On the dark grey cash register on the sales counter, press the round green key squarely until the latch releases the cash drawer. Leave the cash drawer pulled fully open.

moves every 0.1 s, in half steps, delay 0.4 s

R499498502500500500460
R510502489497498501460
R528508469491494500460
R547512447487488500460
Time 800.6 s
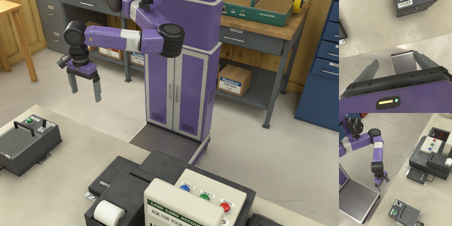C538 R418692524500600500412500548110e501634536

R562512430484484501460
R571508421481484502460
R574504420479484501460e544506541
R575500418478484500474e539506539
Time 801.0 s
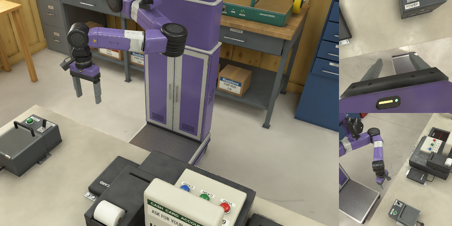C538 R421693521500600497411501546085e504634538

R575498418478484500500e534504536
R574494420479482501500e532504535
R572490419479482501500e526504530
R572488419479484501500e521504526
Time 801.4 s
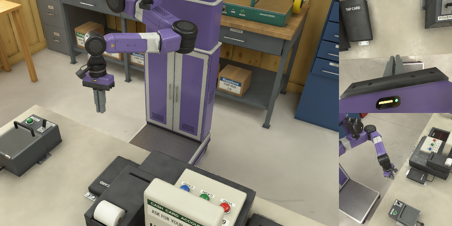C538 R438695502500598483406506533000e514635547

R572486419479484501500e516504521
R574486420478482500500e515506520
R572484419478482500500e512506517
R572482419479484501500e506506510
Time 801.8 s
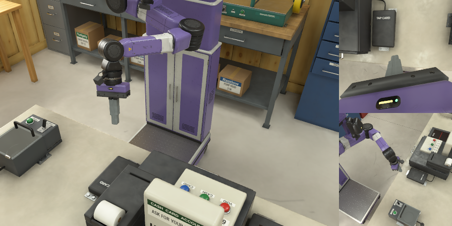C538 R454694483502595468402509520000e521636554

R572480419479484501500e504506506
R572478419478482500500e499510502
R572478419478482500500
R571480421479484501500
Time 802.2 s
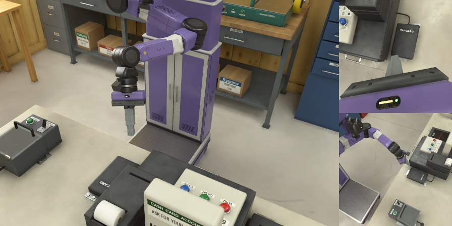C538 R471692465506589455401510506000e524637558

R571480421479484501500
R571480421478484500500
R571480421478482500500
R571480421477482502500e478512476
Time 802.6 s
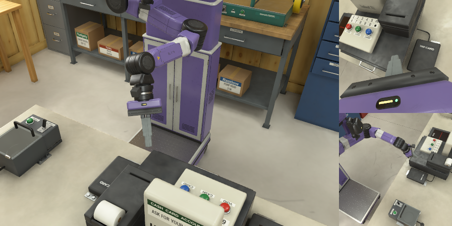C538 R488688447512582444401509491000e524638558

R572482419477484502500e473518474
R574486420479484501500
R571490421479484501500
R563494428484488501500
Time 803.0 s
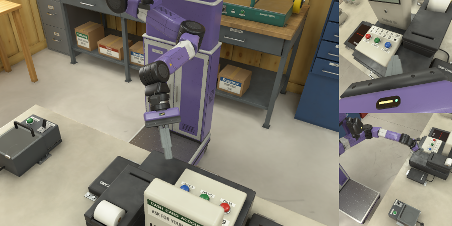C538 R504685430519573434403506478000e521638555

R554502439491494500500
R540504453
R527506466
R514504480
